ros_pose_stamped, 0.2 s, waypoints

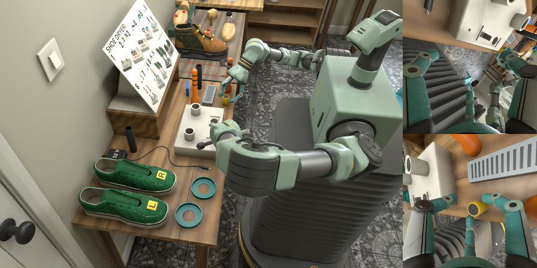R 422 -305 57, 44 47 -76, -53 -55 -64, 53, tips 0 -35 147, 30 17 147, -29 17 147. L 384 29 137, -1 -65 -76, 82 -44 36, 124, tips 0 70 147, 61 -35 147, -61 -35 147. Base. Camera 369 772 951, 10 -67 -73, -99 -15 1
right_pose: {position: {x: 0.4225, y: -0.3051, z: 0.0567}, orientation: {x: -0.872, y: 0.348, z: -0.126, w: 0.319}}
right_gripper: {position: 0.0529}
right_thumb: {thumb_x: 0.0000, thumb_y: -0.0347, thumb_z: 0.1468}
right_index: {index_x: 0.0299, index_y: 0.0173, index_z: 0.1466}
right_middle: {middle_x: -0.0293, middle_y: 0.0173, middle_z: 0.1466}
left_pose: {position: {x: 0.3843, y: 0.0287, z: 0.1369}, orientation: {x: 0.833, y: 0.433, z: -0.165, w: 0.303}}
left_gripper: {position: 0.1243}
left_thumb: {thumb_x: 0.0000, thumb_y: 0.0700, thumb_z: 0.1467}
left_index: {index_x: 0.0609, index_y: -0.0350, index_z: 0.1469}
left_middle: {middle_x: -0.0609, middle_y: -0.0350, middle_z: 0.1470}
base: {forward: 0.0000, left: 0.0000, turn_left: 0.000}

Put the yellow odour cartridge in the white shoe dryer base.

right_pose: {position: {x: 0.4227, y: -0.3056, z: 0.0562}, orientation: {x: -0.875, y: 0.343, z: -0.127, w: 0.318}}
right_gripper: {position: 0.0320}
right_thumb: {thumb_x: 0.0000, thumb_y: -0.0242, thumb_z: 0.1468}
right_index: {index_x: 0.0214, index_y: 0.0123, index_z: 0.1466}
right_middle: {middle_x: -0.0218, middle_y: 0.0125, middle_z: 0.1466}
left_pose: {position: {x: 0.3850, y: 0.0294, z: 0.1359}, orientation: {x: 0.833, y: 0.433, z: -0.163, w: 0.302}}
left_gripper: {position: 0.1249}
left_thumb: {thumb_x: 0.0000, thumb_y: 0.0702, thumb_z: 0.1466}
left_index: {index_x: 0.0614, index_y: -0.0353, index_z: 0.1461}
left_middle: {middle_x: -0.0613, middle_y: -0.0353, middle_z: 0.1461}
base: {forward: -0.0003, left: 0.0004, turn_left: 0.001}
